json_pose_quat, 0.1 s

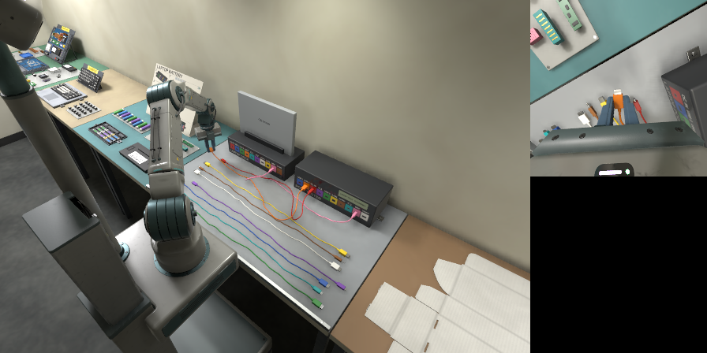R 540 410 65, 0 0 -100, 91 -41 0, 16. Base. Camera -180 -532 890, 58 49 -66, 64 -77 -1
{"arm": {"position": [0.540, 0.410, 0.065], "rotation": [0.001, 0.840, 0.542, -0.001], "gripper": 0.016}, "base": [0.000, 0.000, 0.000]}

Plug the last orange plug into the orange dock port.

{"arm": {"position": [0.545, 0.392, 0.079], "rotation": [0.003, 0.882, 0.472, -0.003], "gripper": 0.000}}
